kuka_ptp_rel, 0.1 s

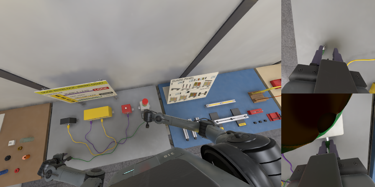R joints 0 27 -57 98 -5 -71 74, 286 -97 857, 21 -4 -98, -15 -99 0, 14. L joints -5 4 67 76 -9 -65 17, 173 666 855, 6 22 -97, 97 -26 0, 36. Torso joints 656. Base. Camera 209 -17 1760, 30 -10 -95, -33 -94 0

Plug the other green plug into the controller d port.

R: PTP_REL {A1 0.03, A2 -0.41, A3 0.97, A4 -0.35, A5 -0.70, A6 -0.01, A7 -0.31}
R: GRIP(0.0)
L: PTP_REL {A1 0.05, A2 0.01, A3 -0.07, A4 -0.01, A5 0.04, A6 -0.01, A7 0.03}
